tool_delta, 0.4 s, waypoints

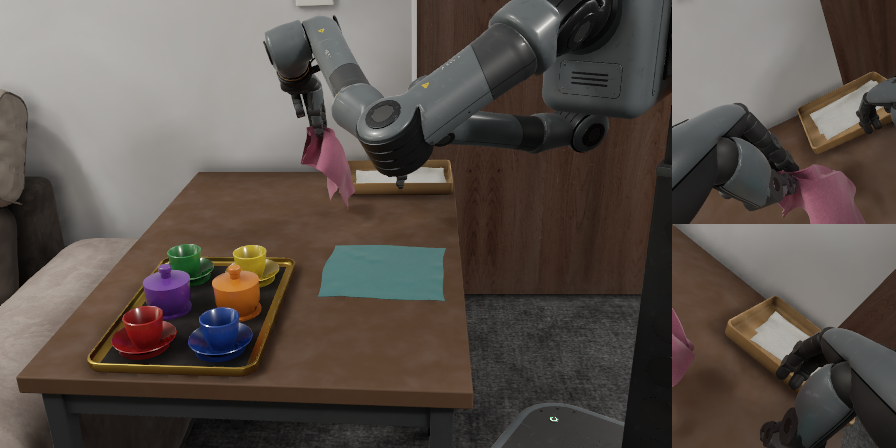R 110 514 1498, -14 99 0, -8 -2 100, 48, tips 16 15 123, 26 79 124, 6 79 125, -13 41 67. L -49 387 1440, 17 98 7, 2 7 -100, 0, tips 15 -39 123, 24 -52 125, 6 -56 122, -14 -43 56. Base. Camera 584, -2 38 92, 100 4 0

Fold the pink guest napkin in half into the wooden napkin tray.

R499500500501500494499t499500500i500500500m500501500r500500500 L505486505505498472500t505478491i499517493m500505498r500500500 B500500500
